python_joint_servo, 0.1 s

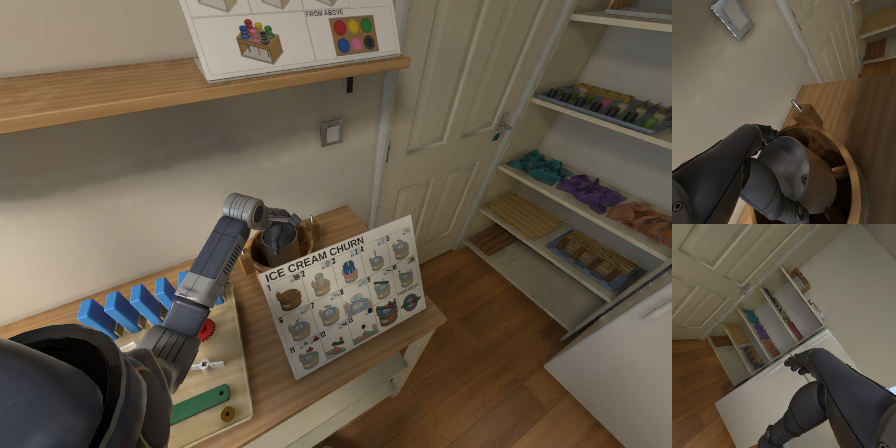R joints 105 84 -58 139 58 -85 42, 357 -401 1279, 26 -33 -91, 89 -29 36, 96, tips 15 -12 123, 21 106 124, 4 106 125, -13 107 122, -28 104 102. L joints 47 40 -47 80 25 -70 7, 591 327 1014, 1 0 -100, -100 -9 -1, 96, tips 16 8 123, 20 -108 122, 4 -107 125, -13 -103 122, -28 -101 104. Torso joints 732. Base. Camera 113 22 1598, 69 20 -69, 28 -96 0
right.servo_j([1.836, 1.459, -1.016, 2.427, 1.010, -1.488, 0.741])
right.gripper.move(0.096)
right.move_thumb(0.015, -0.012, 0.123)
right.move_index(0.021, 0.106, 0.124)
right.move_middle(0.004, 0.106, 0.125)
right.move_ring(-0.013, 0.107, 0.122)
right.move_little(-0.028, 0.104, 0.102)
left.servo_j([0.822, 0.696, -0.823, 1.404, 0.437, -1.230, 0.127])
left.gripper.move(0.096)
left.move_thumb(0.016, 0.008, 0.123)
left.move_index(0.020, -0.108, 0.122)
left.move_middle(0.004, -0.107, 0.125)
left.move_ring(-0.013, -0.103, 0.122)
left.move_little(-0.028, -0.101, 0.104)
torso.move(0.732)
base.move(0.000, 0.000, 0.000)

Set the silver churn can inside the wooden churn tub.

right.servo_j([1.837, 1.458, -1.016, 2.427, 1.010, -1.487, 0.740])
left.servo_j([0.823, 0.657, -0.831, 1.371, 0.415, -1.169, 0.112])
left.gripper.move(0.086)
left.move_thumb(0.012, 0.000, 0.124)
left.move_index(0.020, -0.105, 0.123)
left.move_middle(0.004, -0.094, 0.126)
left.move_ring(-0.012, -0.096, 0.124)
left.move_little(-0.028, -0.102, 0.103)
